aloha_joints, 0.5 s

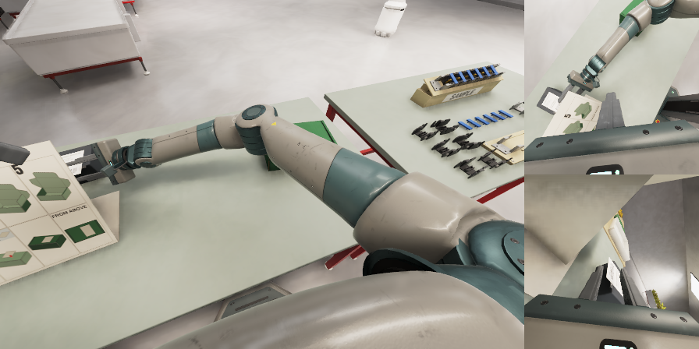R joints 78 -10 -104 63 66 2 -39, 660 410 90, 24 94 -25, 57 7 82, 40. L joints 111 70 -70 131 116 -89 17, 438 276 342, 28 -34 -90, -77 -64 1, 0. Torso joints 655. Base. Camera 127 -20 553, 58 -20 -79, -32 -95 0
[1.946, 1.225, -1.229, 2.279, 2.020, -1.549, 0.295, 0.00, 1.359, -0.168, -1.820, 1.095, 1.148, 0.038, -0.680, 0.31, 0.655, 0.000, 0.000, 0.000]

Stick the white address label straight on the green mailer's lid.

[1.946, 1.222, -1.229, 2.279, 2.020, -1.548, 0.298, 0.00, 1.430, -0.309, -2.031, 0.905, 1.172, 0.189, -0.493, 0.16, 0.655, 0.000, 0.000, 0.000]
